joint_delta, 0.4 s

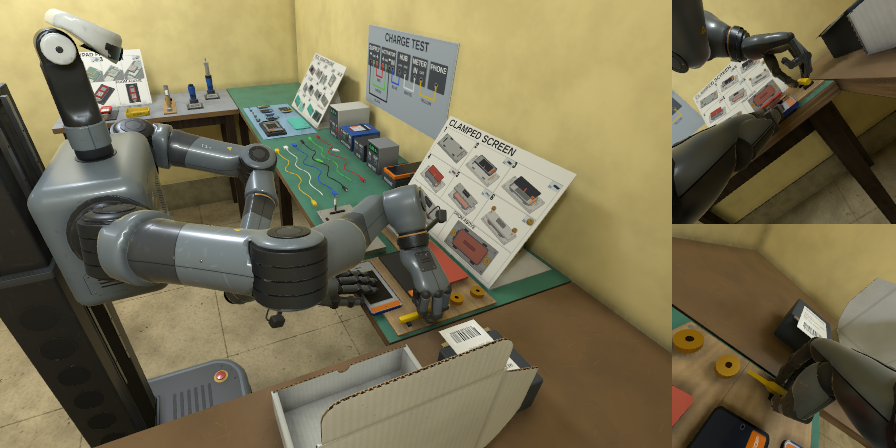R joints 84 65 -91 99 73 -102 141, 602 -320 829, -1 -1 -100, -2 -100 1, 12, tips 17 30 123, 25 59 125, 6 59 125, -13 40 67. L joints 82 4 -99 99 23 -99 122, 447 -206 764, 36 1 -93, -93 -1 -36, 28, tips 57 -103 74, 33 -143 96, 6 -153 101, -22 -144 97. Torso joints 503. Base. Camera 228 -766 1398, 30 78 -55, 93 -36 0

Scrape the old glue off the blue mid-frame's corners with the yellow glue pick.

R501499500498499499497488t501508498i500494498m500494498r500500500 L495503504498510511495485t500500500i500502502m500510510r500501501
